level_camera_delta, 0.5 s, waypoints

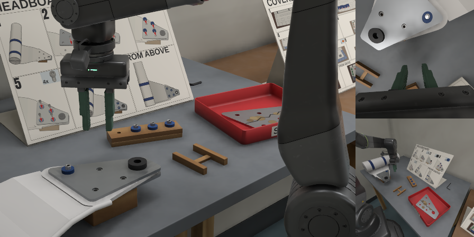R -139 429 957, 0 100 -1, -100 0 5, 30. Base. Camera 530, 0 40 92, 100 -1 0

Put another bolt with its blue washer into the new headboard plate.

R532498579501375500500 B500499500
